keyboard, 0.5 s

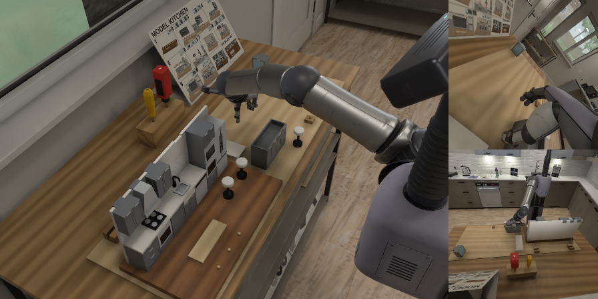R 31 865 1064, 1 100 0, 57 -1 82, 60, tips 13 3 105, 20 75 105, 5 75 105, -8 34 55. Base. Camera 993, -3 69 72, 100 4 0

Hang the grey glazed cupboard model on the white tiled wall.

> f1 w1 B 26 -98 -0.2
